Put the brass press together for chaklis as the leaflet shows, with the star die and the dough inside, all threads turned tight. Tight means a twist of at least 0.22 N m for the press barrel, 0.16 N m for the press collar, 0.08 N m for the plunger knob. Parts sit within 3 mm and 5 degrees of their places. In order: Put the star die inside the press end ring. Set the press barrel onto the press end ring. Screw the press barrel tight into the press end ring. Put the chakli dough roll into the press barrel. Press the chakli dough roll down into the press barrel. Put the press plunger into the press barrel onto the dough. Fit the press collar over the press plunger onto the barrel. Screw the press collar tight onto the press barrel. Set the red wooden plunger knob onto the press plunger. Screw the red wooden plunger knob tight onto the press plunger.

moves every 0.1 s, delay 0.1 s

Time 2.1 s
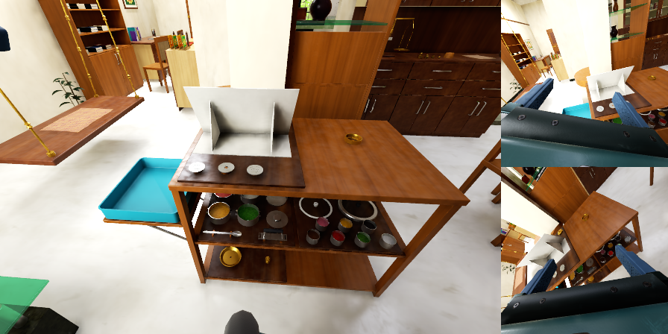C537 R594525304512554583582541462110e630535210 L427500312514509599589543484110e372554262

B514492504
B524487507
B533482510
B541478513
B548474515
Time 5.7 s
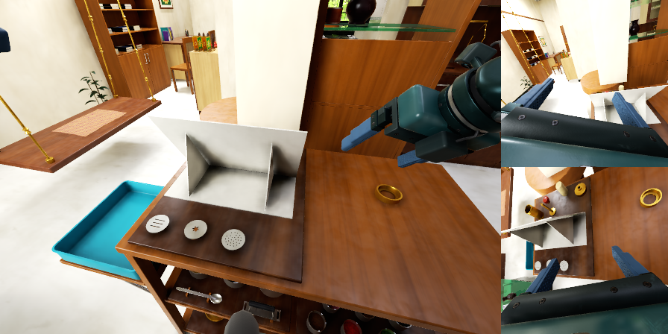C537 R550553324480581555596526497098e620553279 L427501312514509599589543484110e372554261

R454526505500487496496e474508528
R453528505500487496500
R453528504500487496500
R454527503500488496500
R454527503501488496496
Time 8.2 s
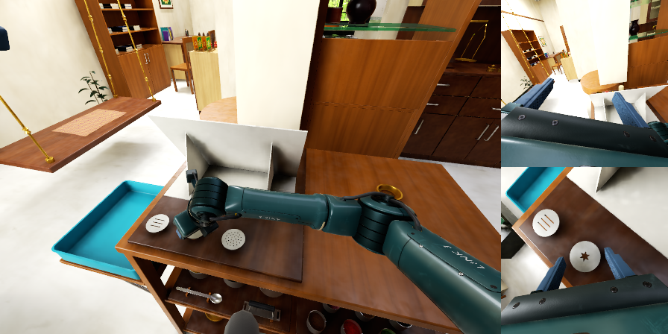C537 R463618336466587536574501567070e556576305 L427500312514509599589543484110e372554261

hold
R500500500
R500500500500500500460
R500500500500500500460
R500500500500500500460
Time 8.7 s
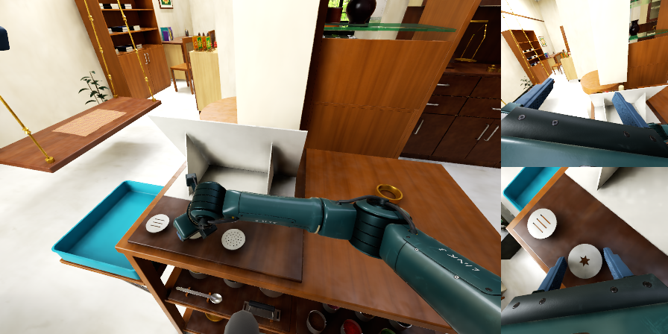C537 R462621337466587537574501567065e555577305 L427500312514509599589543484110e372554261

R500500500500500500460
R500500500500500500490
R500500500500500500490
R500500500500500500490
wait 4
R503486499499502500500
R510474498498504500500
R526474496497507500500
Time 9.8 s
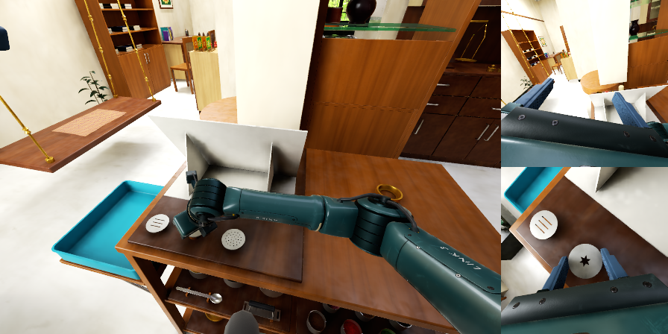C537 R463617337467587537575501566060e555576305 L427500312514509599589543484110e372554261

R541480494496510500500
R550486494496511500500
R553491494496512500500
R554495496496512499500
R555496497496512499500
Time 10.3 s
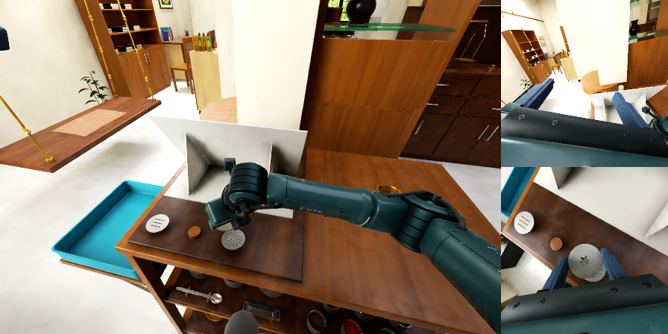C537 R487608333473589537587506550060e573573305 L427500312514509599589543484110e372554261

R556498498496512498500
R557499500497512498500e543493483
R556500501498512498500e542491481
R556500503498512498500
R555501504498512498500
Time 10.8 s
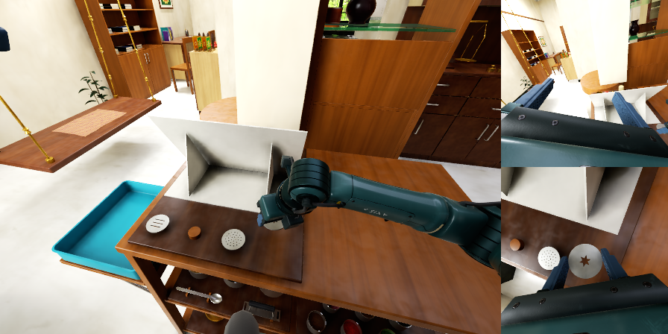C537 R517608333484592537596505529060e596571296 L427500312514509599589543484110e372554261

R556502507499512498500
R555503508500512498500
R554503510500513498500
R554503512500513498500
R554503515501513498500
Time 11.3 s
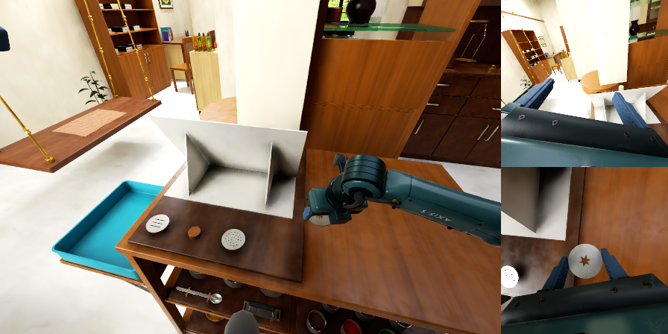C537 R547609337495592538600502506060e614566282 L427500312514509599589543484110e372554261

R554504516502512498500
R553505518502512498500
R551505520502512498500
R550506522503512498500e508493489
R549507524503512498500e506495492
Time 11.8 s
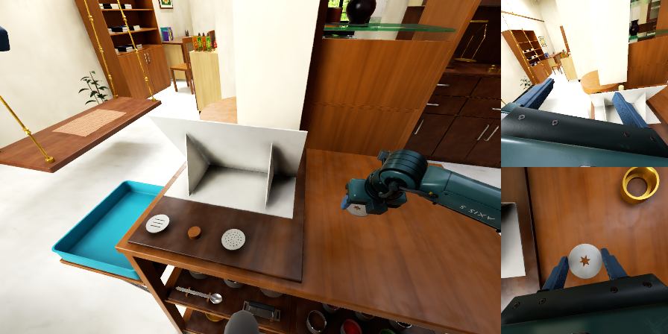C537 R576611347507591540599500483060e623562271 L427500312514509599589543484110e372554261

R549507525503512498500e503497496
R547507526504511499500
R546507527504510499500
R543508526504510499500
R537507524504509499500
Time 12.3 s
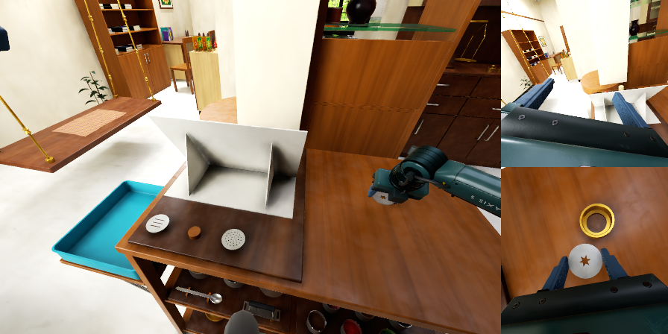C537 R602615361518588543593499463060e624561269 L427500312514509599589543484110e372554261

R529505518503507500500
R520504513502504500500
R510502507501502500500
hold
hold
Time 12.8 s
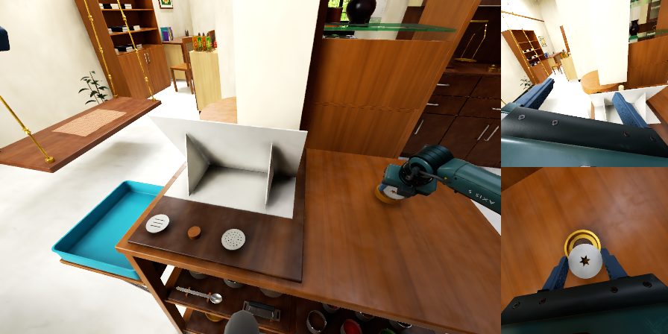C537 R614618368523587544589500454060e622563272 L427500312514509599589543484110e372554261

hold
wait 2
R502503507
R505505513
R505506514
R504505511
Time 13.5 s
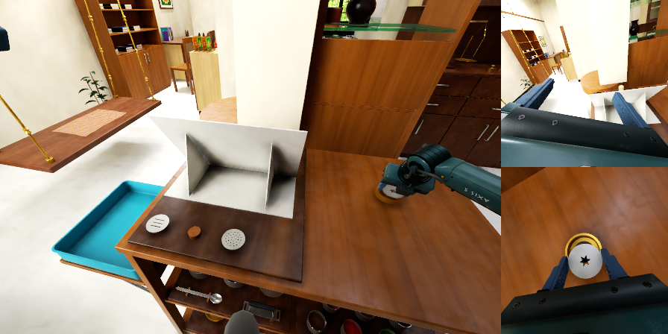C537 R615619371523587544589500454060e621564274 L427500312514509599589543484110e372554261

R502504508
R501504505
hold
R501501500
hold
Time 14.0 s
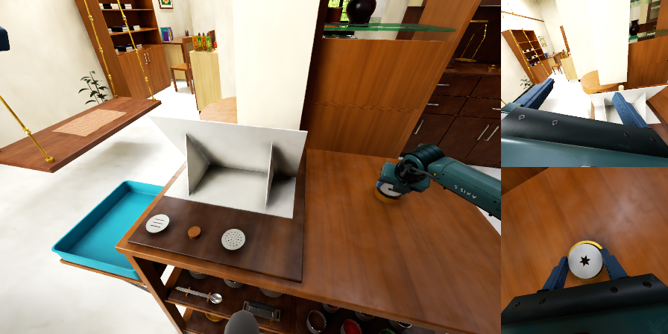C537 R616621375523587544589500454060e618565277 L427500312514509599589543484110e372554261

hold
R500500500500500500511
hold
hold
hold
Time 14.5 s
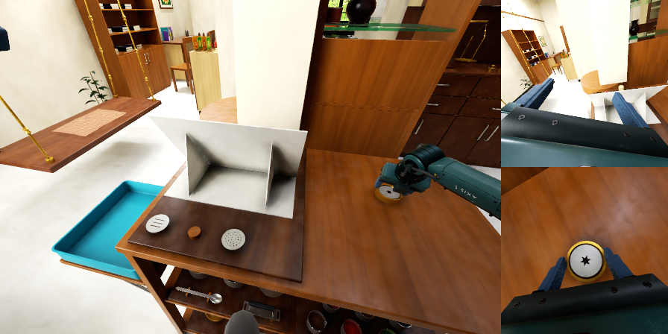C537 R616621375523587545589500454071e618565277 L427500312514509599589543484110e372554261

R499499499
R498492496
R497484492
R497479489503497499500
R498479487505496497500
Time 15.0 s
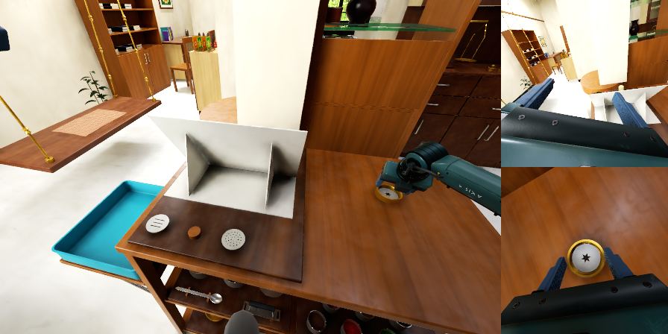C537 R616618373523587545589500454071e620564276 L427500312514509599589543484110e372554261

R499482489505496497500
R499486492504497498500
R500493495502498499500
hold
hold
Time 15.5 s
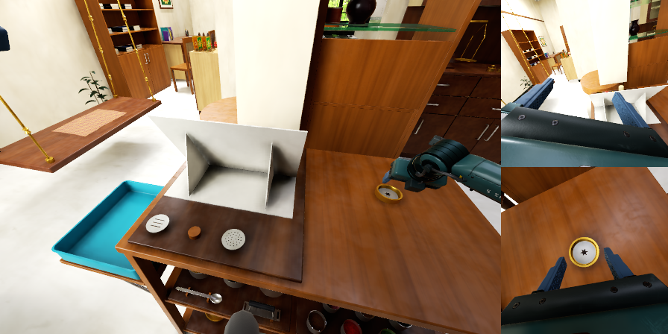C537 R615609368523582553592500460071e625560268 L427500312514509599589543484110e372554261

R500500501
hold
B499501498
B499504496
B498506492
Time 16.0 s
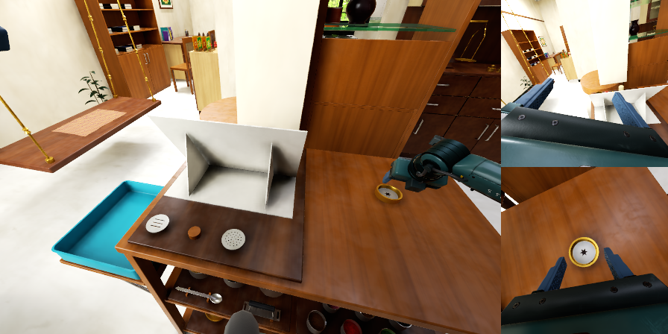C537 R615609368523582552592500460071e625560268 L427500312514509599589543484110e372554261

B497508489
B497511486
B496513483
B495515480
B495517477
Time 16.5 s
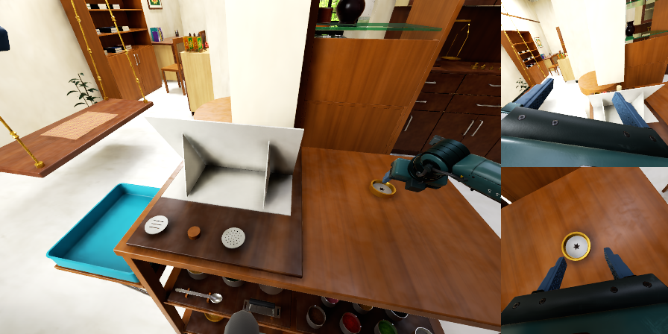C537 R615609368523582552592500460071e625560268 L427500312514509599589543484110e372554261

B494520474
B494522471
B493524469
B493526466
B492528464
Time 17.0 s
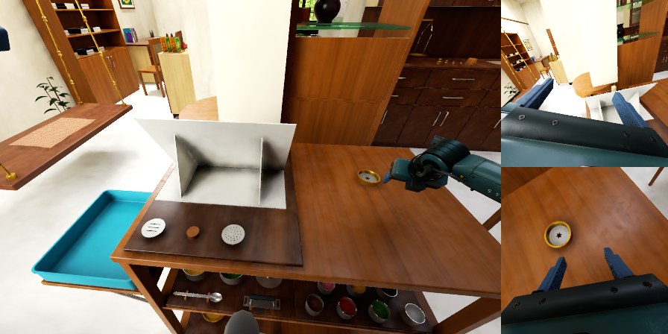C537 R615609368523582552592500460071e625560268 L427500312514509599589543484110e372554261

B491529462
B491531459
B491532457
B491534456
B490536454
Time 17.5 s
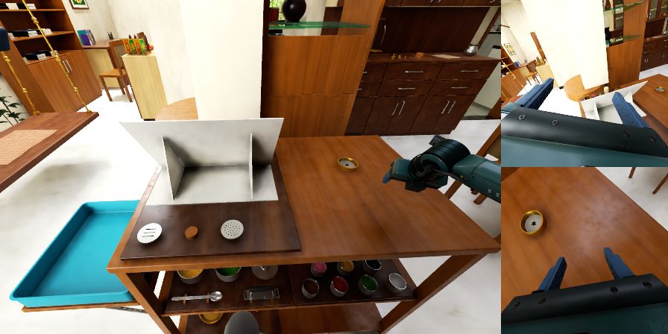C537 R615609368523582553592500460071e625560268 L427500312514509599589543484110e372554261

B490537452
B490537451
B490538450
B489539449
B489540448
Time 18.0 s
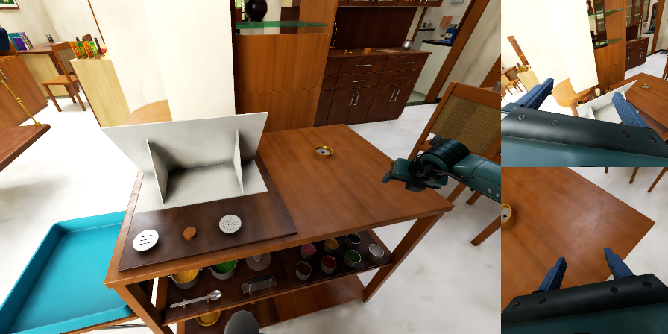C537 R615609368523582553592500460071e625560268 L427500312514509599589543484110e372554261

B489540448
B489540447
B489541446
B489541447
B489541447
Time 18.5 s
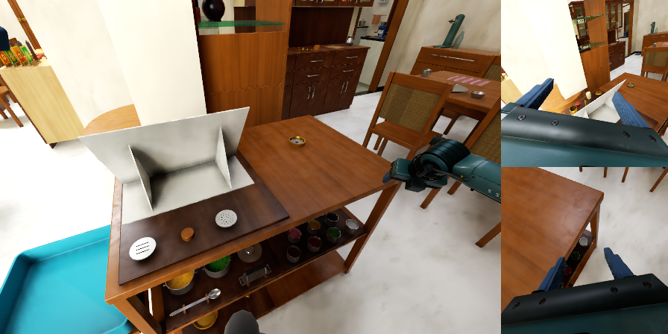C537 R615609368523582553592500460071e625560268 L427500312514509599589543484110e372554261

B489540447
B490539449
B490539449
B489539449
B489538451
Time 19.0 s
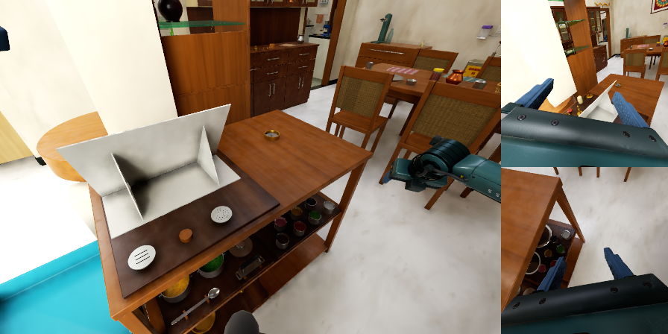C537 R615609368523582553592500460071e625560268 L427500312514509599589543484110e372554261

B490537452
B491536454
B491534455
B491532457
B491531459
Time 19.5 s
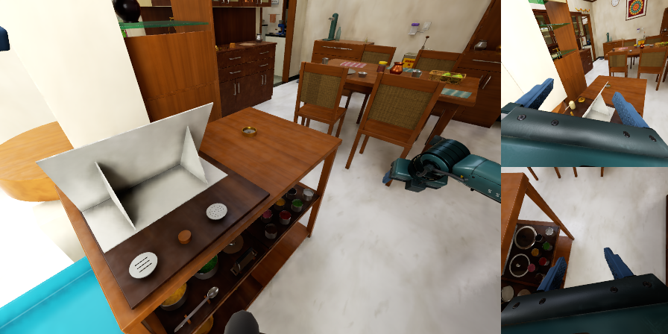C537 R615609368523582553592500460071e626560268 L427500312514509599589543484110e372554261

B491530461
B492528463
B493526466
B493524468
B493522471
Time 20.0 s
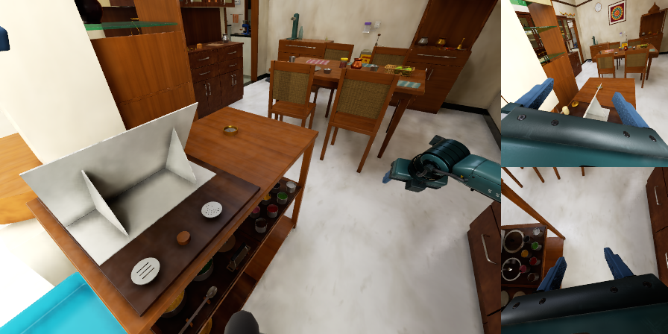C537 R615609368523582553592500460071e625560268 L427500312514509599589543484110e372554261

B494520474
B495518477
B495516479
B496513482
B497511485
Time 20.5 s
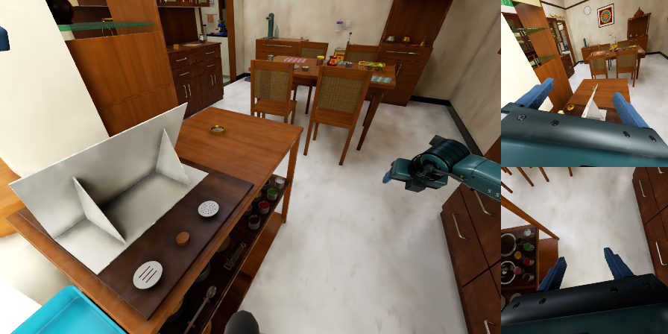C537 R615609368523582552592500460071e625560268 L427500312514509599589543484110e372554261

B497509489
B498506492
B499504495
hold
hold
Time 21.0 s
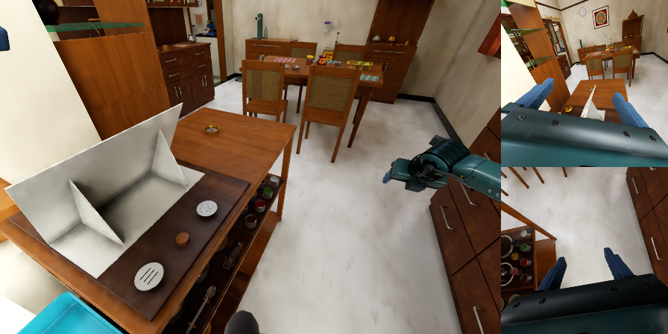C537 R615609368523582553592500460071e625560268 L427500312514509599589543484110e372554261

hold
hold
L489509507493500495500
L478519515485499490500
L471526521479498487500
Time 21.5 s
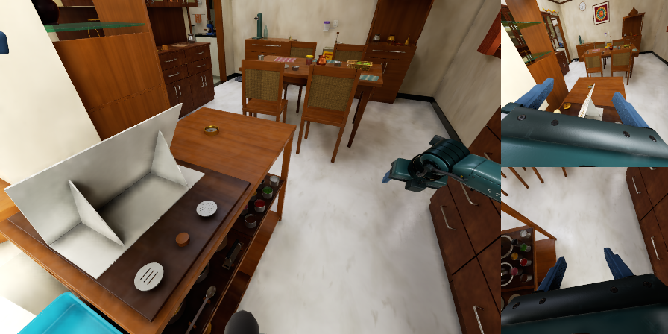C537 R615609368523582552592500460071e625560268 L423503314514515598591537481110e372555261

L468529522476497485495e497505491
L467530520475495485500e492494481
L467530519474493485497e490486479
L468530517474491486500e494485489
L470530516474491487497e496484494
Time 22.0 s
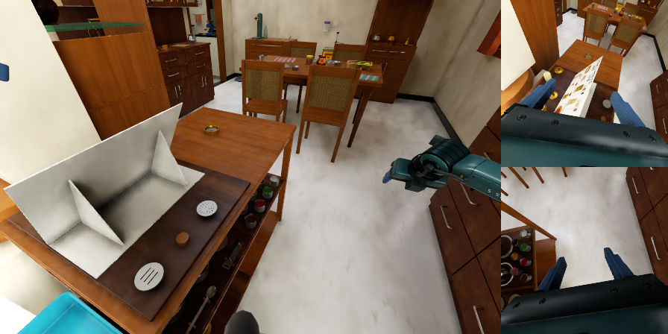C537 R615609368523582552592500460071e625560268 L406519325516554583598500480102e369555254

L471531515474490489500e498484500
L470533514474488491497e500487505
L469537514474486492500e502489510
L469541514475485493497e503491512
L470543513477486495500e504495513
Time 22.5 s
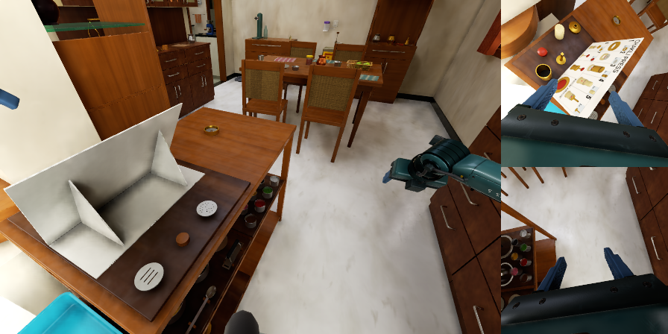C537 R615609368523582552592500460071e625560268 L390537334515585551597477508093e369547256

L471544513479486497500e505497515
L472544513481486499500e507501517
L473545513483486501496e508504518
L475546512485487502500
L476547512487488503500
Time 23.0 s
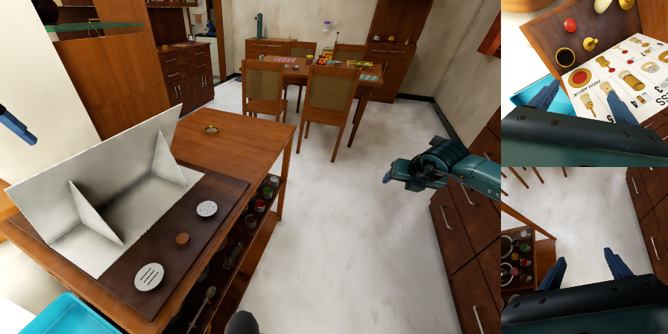C537 R615609368523582552592500460071e625560268 L374562341510597520589482541089e372546264

L478548512489488504500
L479548511490489504500
L483545509492490504500
L488540507495492504500
L493532504497495503500
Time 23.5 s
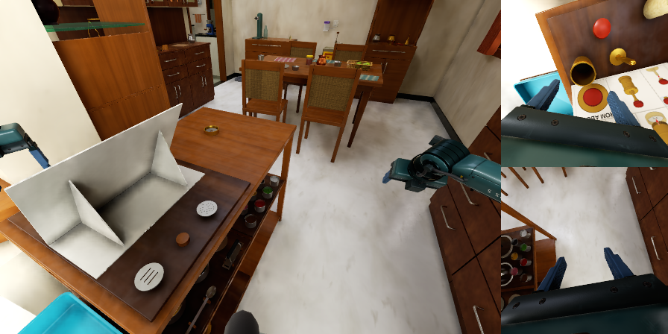C537 R615609368523582552592500460071e625560268 L363586346502600502579497561089e378551274

L497523502
L500513501
hold
hold
hold
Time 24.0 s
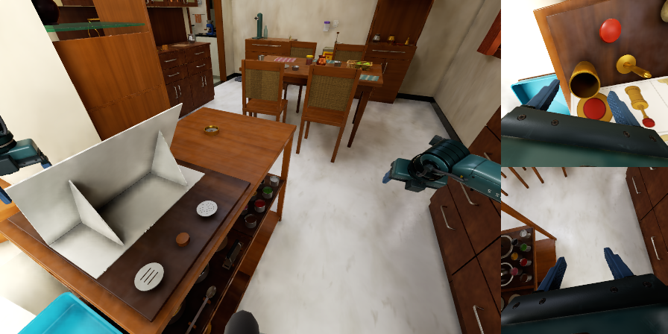C537 R615609368523582552592500460071e625560268 L362595347500600500577500563089e379554275

L501509500500499500487
L501518500500499500483
L500522500
L500519500
L500512500
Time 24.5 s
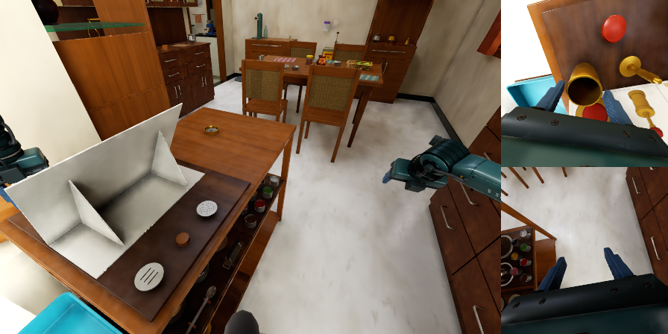C537 R615609368523582552592500460071e625560268 L362602347500600500577500564072e379556275

hold
hold
L500500500500500501460
L500500500500500501460
L500500500500500500460
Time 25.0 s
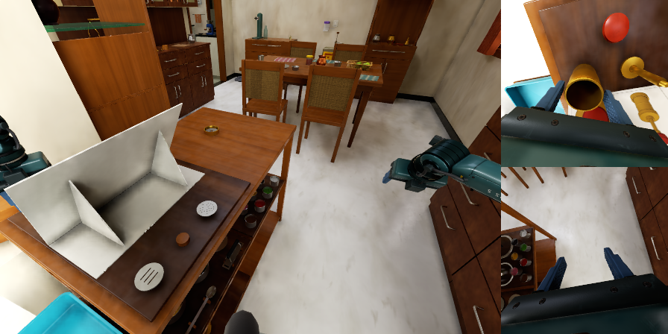C537 R615609368523582552592500460071e625560268 L362604347500600500577500564068e379557274

L500500500500500500460
L501500500500500500490
L501500500500500500490
L500500500500500500490
hold
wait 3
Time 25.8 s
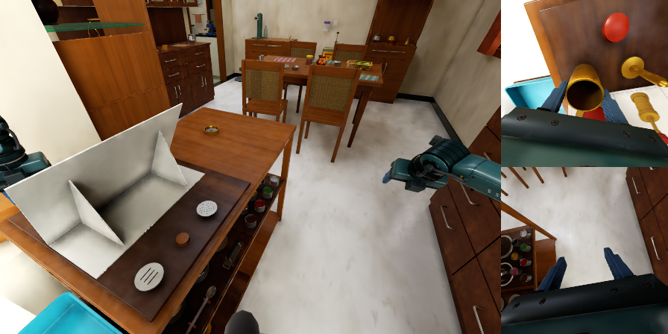C537 R615609368523582552592500460071e625560268 L362604347500600500577500564062e379558274

L502486501501499500500
L504471503501497500500
L510459507502495500500
L517454511502494500500
L522453512502493499500
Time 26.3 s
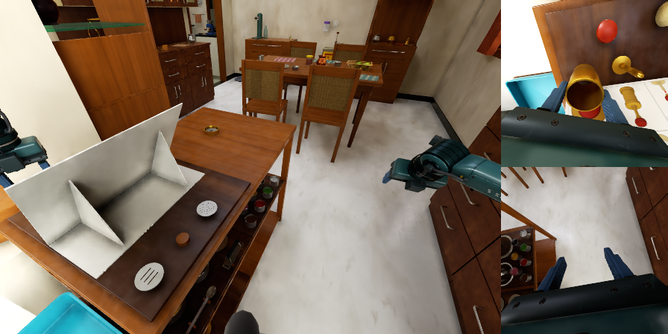C537 R615609368523582552592500460071e625560268 L366591349500600502573499568062e379554275

L524454511502493499500
L525454510502494500500
L527454509502494500500e507475512
L529455508502493499500e507468507
L529455506502494499500e508468507
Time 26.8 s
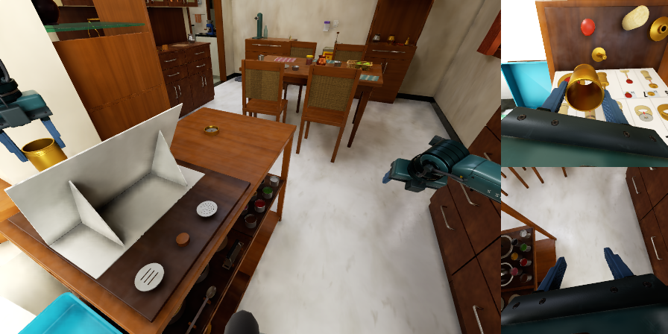C537 R615610368523582552592500460071e625560268 L379567355500600506564496577062e384544282

L530456504501494499500e510467506
L532457504501494499500e512467505
L534458502501494499500e514467506
L535460501501494499500e515467503
L537462500501494499500e516467502
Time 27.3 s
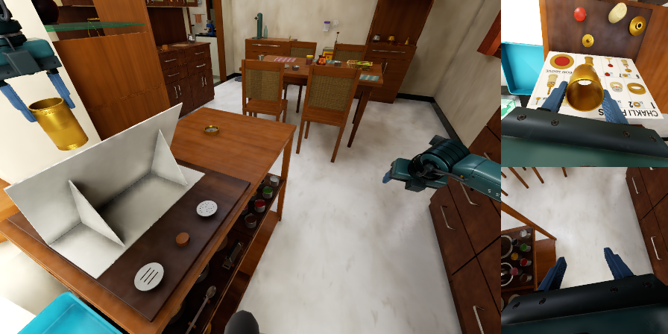C537 R615609368523582552592500460071e625560268 L397543356501600508555493583062e390526286

L540464500501494499500e519466502
L543468499501494499500e520468501
L545473498500494499500e522470500
L548480498500495499500e522473500
L551488498500495499500e522479502
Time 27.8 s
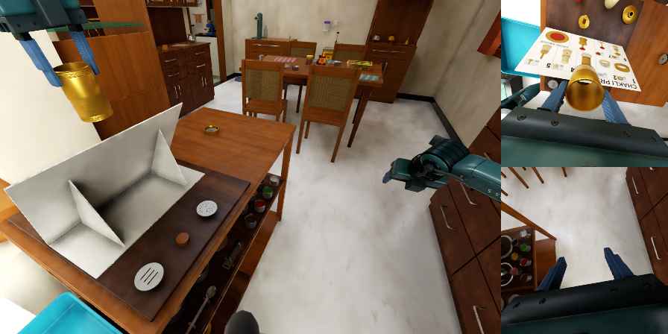C537 R615609368523582552592500460071e625560268 L420527356502600509545492589062e400508286

L552498499499495499500e521489506
L551507500498495500500
L548516501499496500500
L547523502499496500500
L543528503498497499500
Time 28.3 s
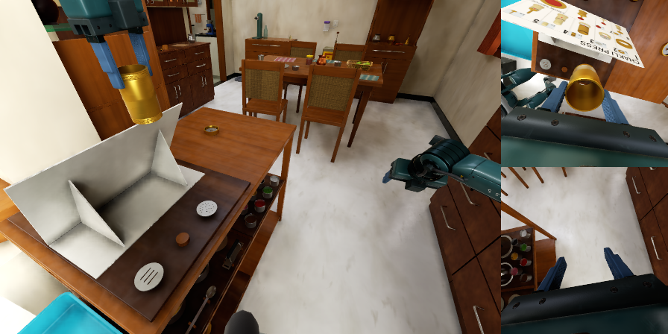C537 R615609368523582552592500460071e625560268 L447530355501600507536493593062e411503290

L541531504498498500500
L538534505499498500500
L537536506499497500500
L535538507498498500500
L533538507498498501500
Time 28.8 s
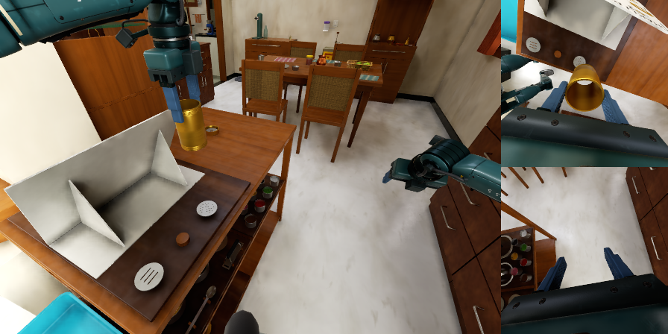C537 R615609368523582552592500460071e625560268 L469549358501600504531496595062e421509298

L532540507
L531539507499498500500
L529539507
L526535507499499501500
L521529506499499501500
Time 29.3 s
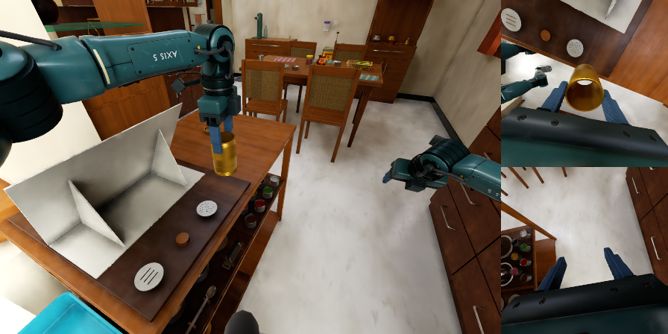C537 R615609368523582552592500460071e625560268 L485571362500600501529499596062e434519305

L516521504
L508511502
hold
hold
hold
hold
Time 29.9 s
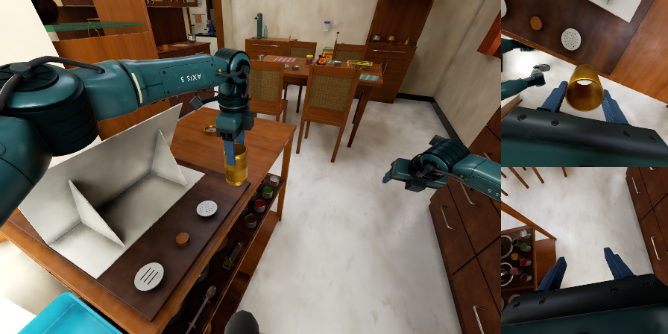C537 R615609368523582552592500460071e625560268 L491579364500600500528500596062e442525307

B502498501
B504496503
B506493504
B508491505
B510489506
B511487508
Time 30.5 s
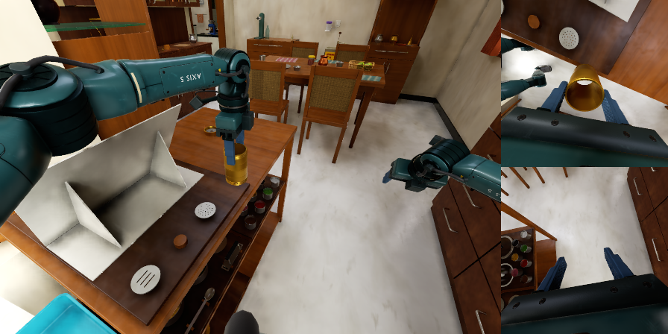C537 R615609368523582552592500460071e625560268 L491579364500600500528500596062e442525307

B513485509
B515483510
B517481511
B519479513
B521477514
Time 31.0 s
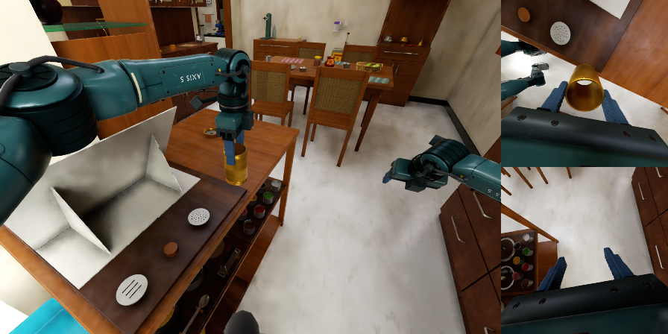C537 R615609368523582552592500460071e625560268 L491579364500600500528500596062e442525307

B522475515
B524474516
B525472517
B527470517
B528469518
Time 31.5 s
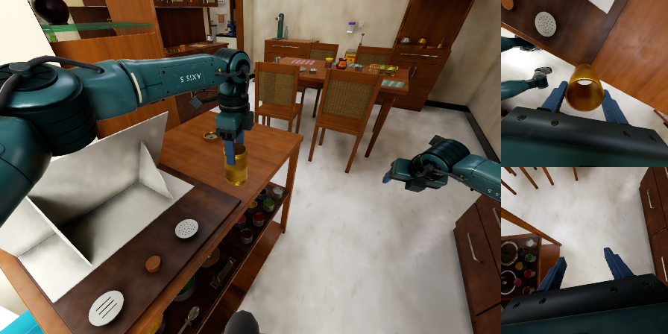C537 R615609368523582552592500460071e625560268 L491579364500600500528500596062e442525307

L501499500 B529468519
B530466520
B531465521
B533464522
B533464522
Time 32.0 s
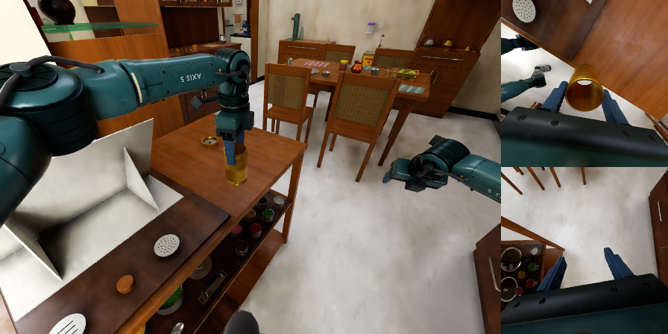C537 R615609368523582552592500460071e625560268 L491579364500600500528500596062e442525307

B534463522
B535462523
B535462523
B535461523
B536460524
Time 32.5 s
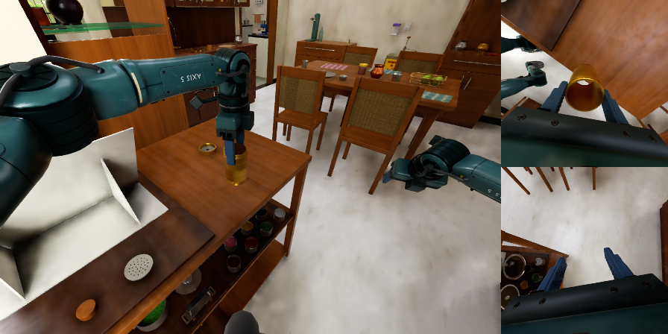C537 R615609368523582552592500460071e625560268 L491579363500600500528500596062e442525307

B536460524
B536461524
B536461524
B536461524
B536461523
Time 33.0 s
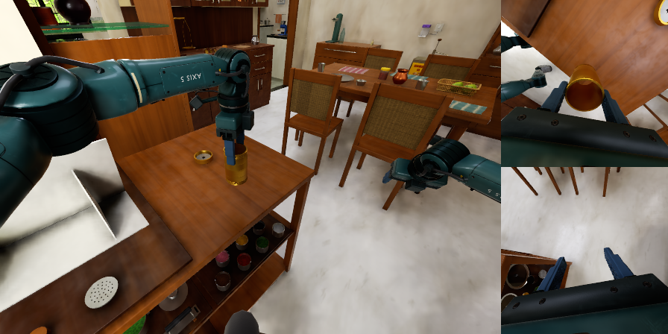C537 R615609368523582552592500460071e625560268 L491579364500600500528500596062e442525307

B536461523
B535461523
B534462523
B533464522
B532465521
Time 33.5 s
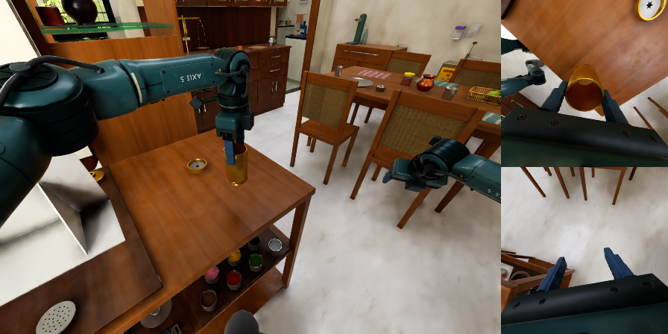C537 R615609368523582552592500460071e625560268 L491579364500600500528500596062e442525307

B531465521
B531466520
B530468519
B528469519
B526470518
